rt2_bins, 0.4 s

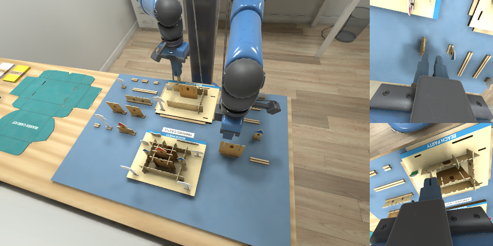R 373 16 957, 0 -1 -100, 15 99 -1, 1. L 595 244 951, 0 -1 -100, -100 0 0, 15. Base. Camera 858 225 1421, -48 -22 -85, -27 96 -9

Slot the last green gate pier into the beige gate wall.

0 130 144 120 129 127 155 255 143 142 121 128 128 128 216 128 128 128
